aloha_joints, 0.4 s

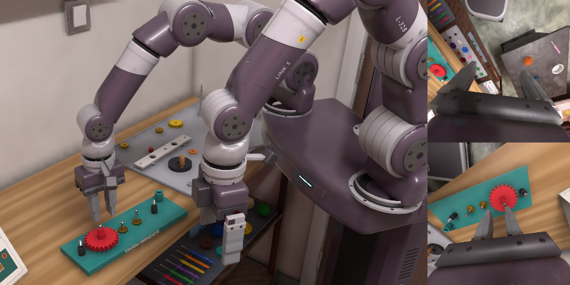R joints -6 48 21 73 0 38 79, 532 -137 93, 0 0 -100, 95 30 0, 28. L joints -4 8 22 114 0 36 4, 378 169 232, 0 0 -100, 0 100 0, 94. Torso joints 737. Base. Camera 622 717 743, -33 -81 -48, -93 36 5
[-0.063, 0.137, 0.392, 1.993, -0.001, 0.620, 0.064, 1.00, -0.110, 0.837, 0.373, 1.274, -0.005, 0.655, 1.376, 0.30, 0.737, 0.000, 0.000, 0.000]

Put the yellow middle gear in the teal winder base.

[-0.063, 0.138, 0.392, 1.992, -0.001, 0.620, 0.064, 1.00, 0.091, 0.634, 0.479, 1.510, 0.003, 0.518, 1.087, 0.71, 0.737, 0.000, 0.000, 0.000]
